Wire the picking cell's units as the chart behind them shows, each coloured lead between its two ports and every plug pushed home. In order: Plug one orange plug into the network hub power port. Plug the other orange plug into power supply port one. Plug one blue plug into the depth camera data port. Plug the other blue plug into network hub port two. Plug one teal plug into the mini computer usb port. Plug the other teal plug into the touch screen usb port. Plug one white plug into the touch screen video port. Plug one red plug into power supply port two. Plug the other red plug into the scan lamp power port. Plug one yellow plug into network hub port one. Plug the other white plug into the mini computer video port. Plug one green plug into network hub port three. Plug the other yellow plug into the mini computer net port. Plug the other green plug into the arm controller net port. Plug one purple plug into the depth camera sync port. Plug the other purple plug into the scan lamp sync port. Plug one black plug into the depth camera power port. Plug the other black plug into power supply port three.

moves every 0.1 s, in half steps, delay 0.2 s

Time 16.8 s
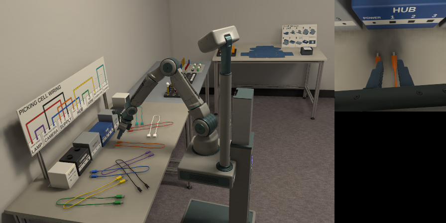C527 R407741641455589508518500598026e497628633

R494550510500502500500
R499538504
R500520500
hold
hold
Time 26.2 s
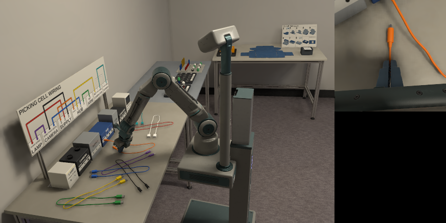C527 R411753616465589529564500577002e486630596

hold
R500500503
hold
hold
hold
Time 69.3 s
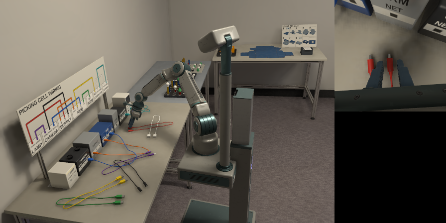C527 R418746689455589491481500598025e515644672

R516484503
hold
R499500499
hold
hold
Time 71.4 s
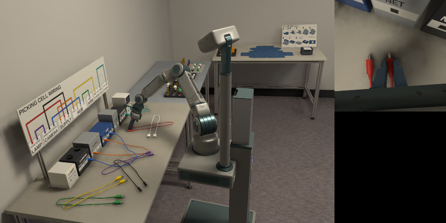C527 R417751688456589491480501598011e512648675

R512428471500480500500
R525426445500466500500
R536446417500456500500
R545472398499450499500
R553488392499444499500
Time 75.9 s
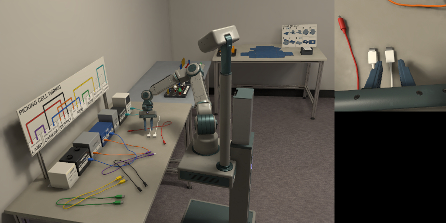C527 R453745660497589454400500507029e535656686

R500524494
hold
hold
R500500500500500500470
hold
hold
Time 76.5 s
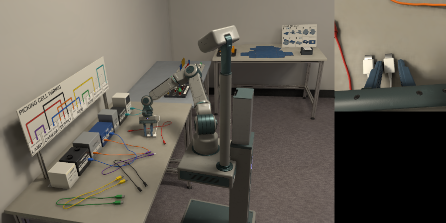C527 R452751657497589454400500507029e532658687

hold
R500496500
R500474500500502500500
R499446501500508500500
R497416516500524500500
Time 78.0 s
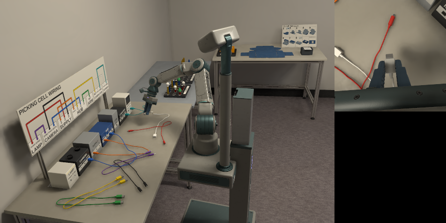C527 R447730700462589474444500583018e543647679

R462520627503570500500
R434536602503562500500
R412548572503554500500
R404554545503540500500
R408548528503524500500
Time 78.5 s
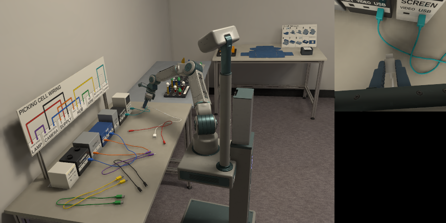C527 R438734733455589501504501600018e530651682

R429532517
R454516510
R478504504
hold
R499500499
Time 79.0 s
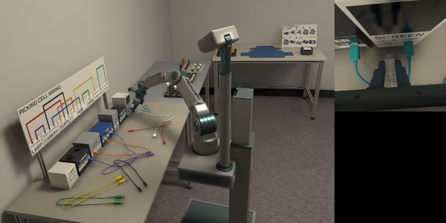C527 R417744741456589510523500597018e508663683

hold
hold
hold
R489500501497502500500
R480498501494502500500
R480500501
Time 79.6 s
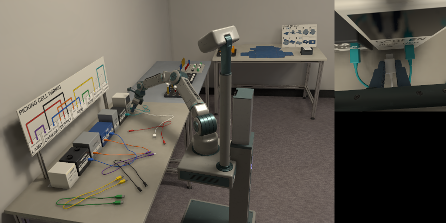C527 R417744741456589511523500597018e508663683

R487500502499500501500
R492498503
R492500503
R487500502
R482500502
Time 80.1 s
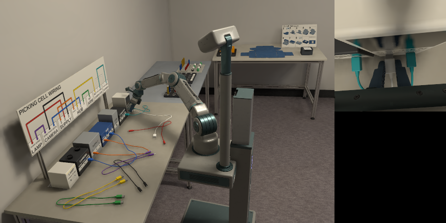C527 R413744742456589508524503597018e505667684

R478500504
R475500504
R478500504
R482500502
hold
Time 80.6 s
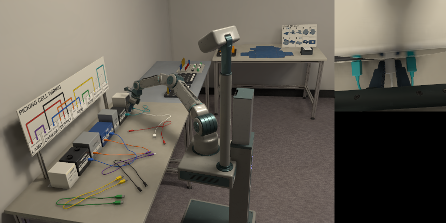C527 R411744742457590508524503597018e502669684

hold
R492500500
R500500497e519494509
R501500499e516496506
hold
R500500497
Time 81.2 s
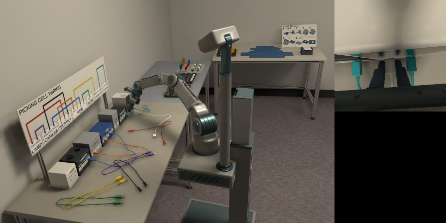C527 R411744742456589509524502597018e504668684

hold
R500500497500498500510
R500500497500498500509
hold
R501500501
R504496501
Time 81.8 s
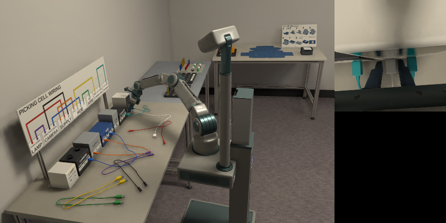C527 R411744742456589509524502597027e504668684

R511478497
R520458486
R532444461500496500500
R537442434500488500500
R533456409500480500500
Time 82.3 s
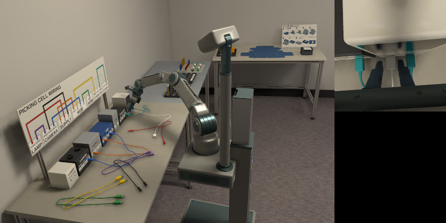C527 R414740741456589509524502597027e507664683

R528474394500476500500
R523486384501472499500
R523486381501470499500
R524486380500470500500
R524486382500470500500e539462471
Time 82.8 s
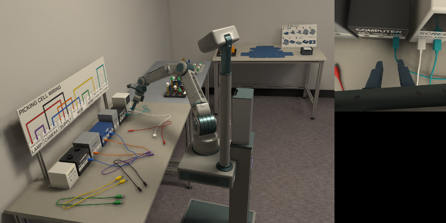C527 R423729714455589501504501600027e521642673

R522486388500474500500e534466471
R518488401499480499500
R514490424499488499500
R510494447500494500500
R505498473
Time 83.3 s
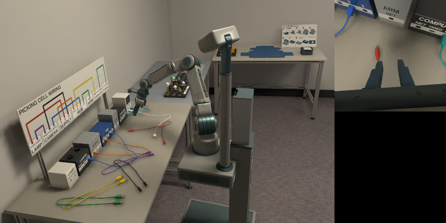C527 R428726688455589493483500599027e528634665

hold
hold
hold
R489522498
R477548496
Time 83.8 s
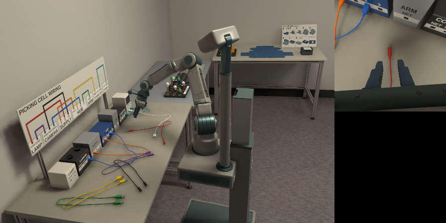C527 R429725680456589492481500598027e530631662

R467568492499502499500
R465574491499504499500
R465578491500504500500
R468576493501504501500
R480562496
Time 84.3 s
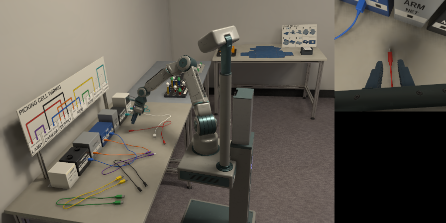C527 R423738679456589491482501598027e521637667

R491544498
R499524499
hold
hold
R504504498499502499500
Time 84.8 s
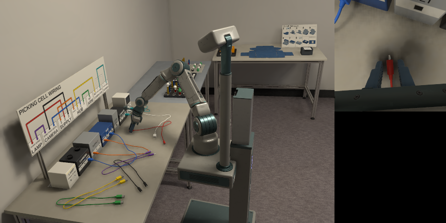C527 R419752678455589492483500599027e512643670

R506506500
hold
hold
R506506500501500499472
hold
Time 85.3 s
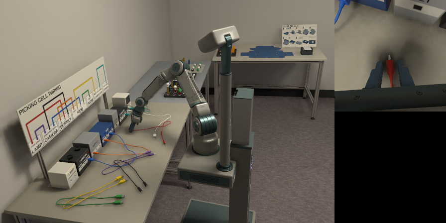C527 R419752678455589492484501599027e512643670

hold
R502506504
R502490504
R502466504
R498430496500504500500
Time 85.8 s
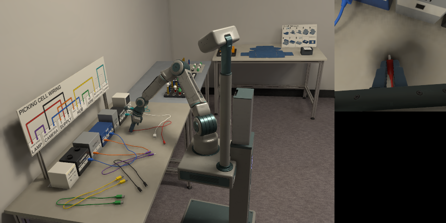C527 R419752677455589492484501599011e512643669

R499402480500508500500
R493404451500510500500
R488432411500512500500
R485464385500514500500
R484486376500516500500
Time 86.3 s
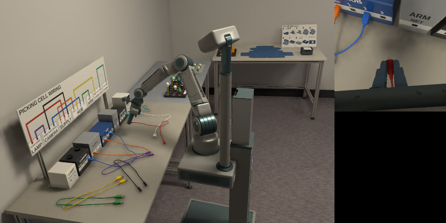C527 R418731668455589496492500600011e516629655

R484498373500516500500
R484502373499516501500
R487500376499516501500
R487500382500516500500e476484412
R483504383500514500500e474492418
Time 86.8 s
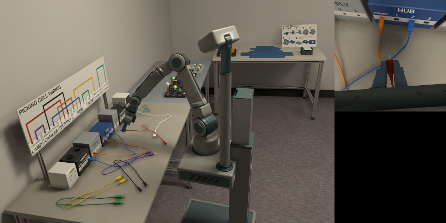C527 R415730635455589502507501600011e508621629

R472508387500514500500e464502423
R459518399500514500500e452514431
R431536436501514501500e425532452
R408552474501512501500e406550473
R401556503500508500500
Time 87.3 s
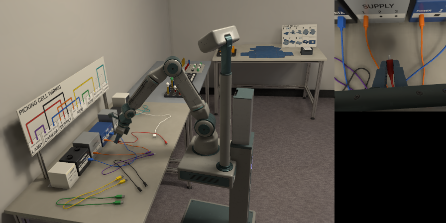C527 R405734609456589509520500598011e496623610

R413546516499504501500
R436528518
R460510512
R481502507
R495500503500500500500
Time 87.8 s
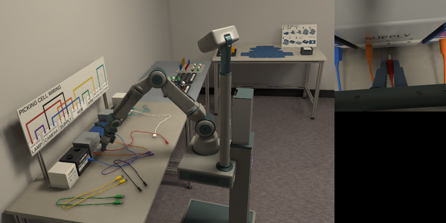C527 R386744611456589511524500597011e480634611

hold
hold
hold
hold
hold
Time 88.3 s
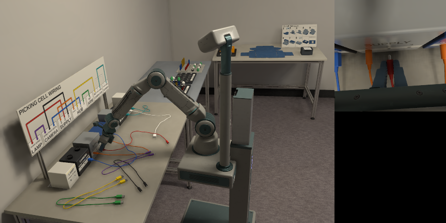C527 R385744611456589511524500597011e478636612

hold
hold
R493500502
R487500502
R486500504
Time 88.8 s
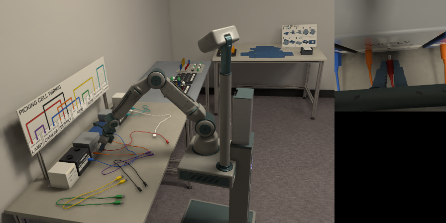C527 R384744611456589511524500597011e478636612

R489500503
R490500502
R490500502
R489498503
R483498504
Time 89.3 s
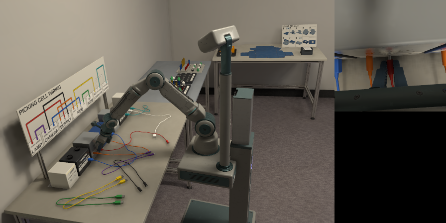C527 R382745612456589511524500597011e476637613

R478498504
R475498504
R476500506500500503500
hold
hold
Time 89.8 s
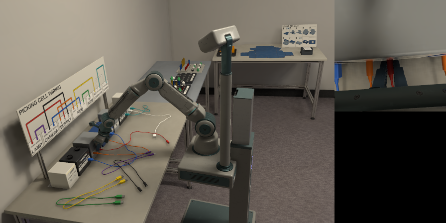C527 R379744612458590511524500597011e475639614

hold
R494500500
R501500499
hold
R503498500
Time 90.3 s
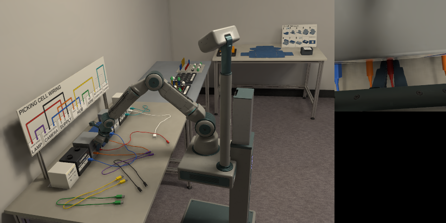C527 R379744612457590511524500597011e475639613

hold
hold
R503498500500500500514
hold
hold
R500500500
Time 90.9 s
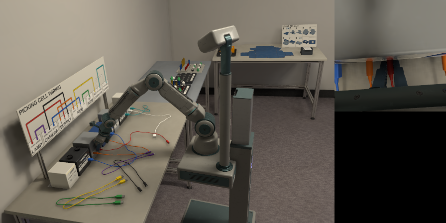C527 R379744612457589511524500597025e475639613

R506490500
R520468496
R545448500500490500500
R576444508500474500500
R597456520500458500500
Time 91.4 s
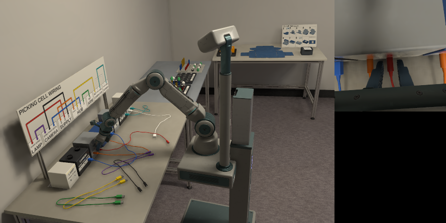C527 R381742612456589511524500597025e478636613

R603476525499446499500e591456570
R602490527500440497500e584472574
R597496527500438497500e577484579
R592496526499438499500e573492578
R592496526499434499500e571498577
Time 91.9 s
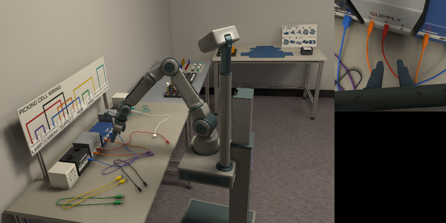C527 R405732616455589494486500599025e499624627

R598496525499430499500e574504574
R601494525499428499500
R601494525499428499500
R602496527499426499500
R604496531499426499500
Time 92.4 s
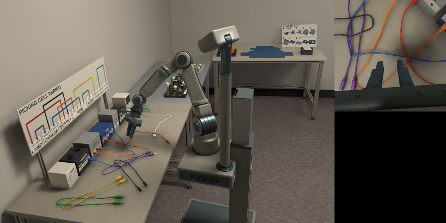C527 R430730623467589470432500573025e519624646

R605494532499426499500
R610494533499428499500
R615498536499428499500
R620504540500428497500
R608530535500434497500
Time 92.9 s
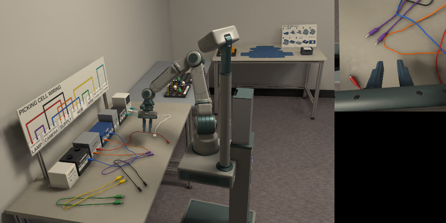C527 R457728631492589456401499516025e536629660

R587558529500442497500
R555566519499460499500
R525554508499480499500
R509532502
R501512501501498499500
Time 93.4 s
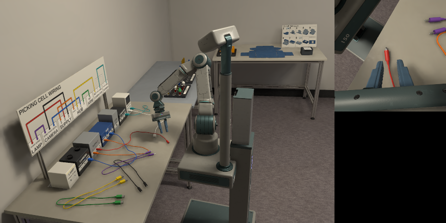C527 R481738639516589458407499464025e545636669

hold
hold
R505518483
R512538465
R512546468
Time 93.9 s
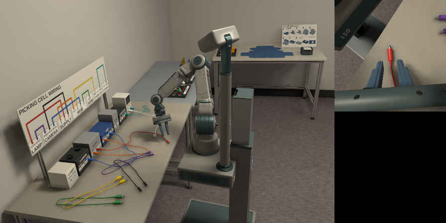C527 R482742639518589458408500461025e542638671

R507542483
R502526494
hold
hold
hold
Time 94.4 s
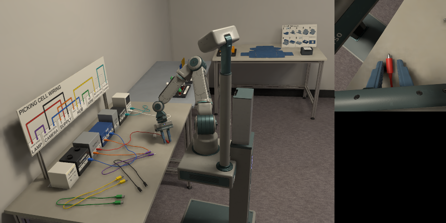C527 R484751634518589458408500461025e538641674

R501502499500500500474
hold
hold
hold
R501486501500502500500
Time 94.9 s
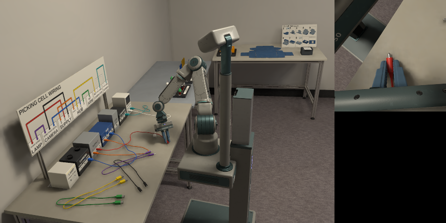C527 R484752633517589458408500461011e538641674

R501460501500504500500
R494428492500512500500
R480404477500524500500
R459408453500534500500
R435438423499542499500
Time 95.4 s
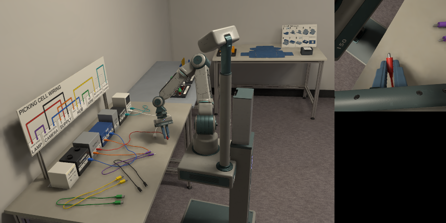C527 R483738632513590457405500470011e545633665

R415470403497546500500
R406490395499550501500
R406498392499556501500
R406500392499558501500
R406500395500560503500
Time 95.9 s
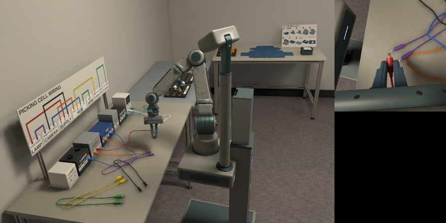C527 R465730611497589455400501507011e537625654

R406498395500562503500
R412498403500558503500e435486423
R423500418500552503500e444494437
R434500430499546501500e451496435
R439498433499542501500e456496429
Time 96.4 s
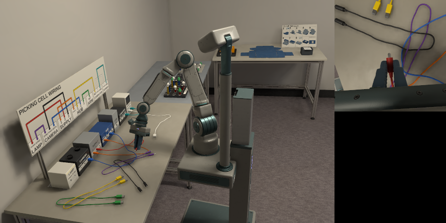C527 R440730583474590464420500560011e515619632

R442498435500540503500e462498426
R444498437500540503500e464502423
R444498437499538501500e464506423
R442498435499538501500e464510423
R442498435501540501500e462514426
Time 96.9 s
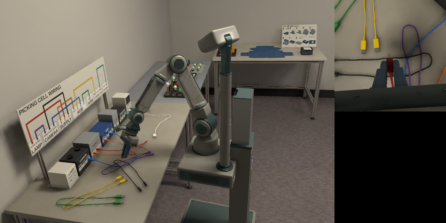C527 R426730567463589475444500583011e506619617

R438498431501542501500e457522425
R429500421500546503500e450532415
R417502413499550501500e443544404
R407508415499552501500e433560403
R398520428500550503500
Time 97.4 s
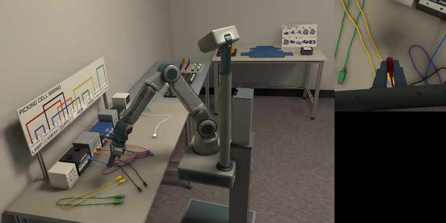C527 R409730548456589490479500598011e495624597

R390538461501544501500
R388552494501538501500
R395554516499526501500
R411546522499514501500
R437528519499506501500
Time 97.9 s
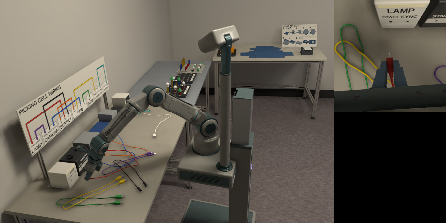C527 R379741537456589510521500598011e471650574

R461512514
R483502507
hold
hold
hold
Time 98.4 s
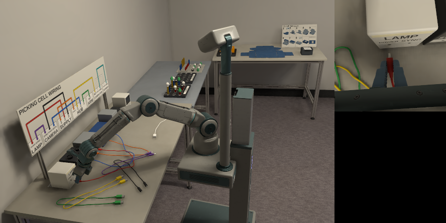C527 R369744540456589510523500597011e466658575

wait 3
R489500503500502497500
R481500507
R481502507
R489500503
R492498500
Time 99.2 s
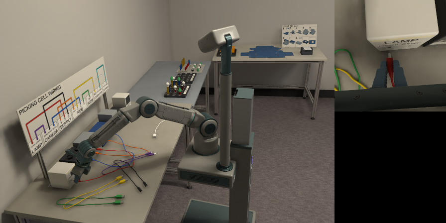C527 R367744541457590511524500597011e464660575

R490498502
R488500505
R483498504
R479498505
R476498506
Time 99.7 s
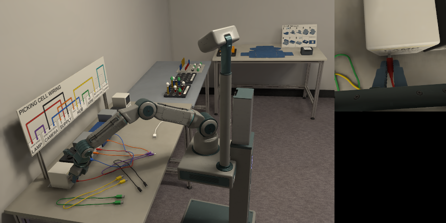C527 R364745541458590511524500597011e462663575

hold
R485498502
hold
hold
R494500500
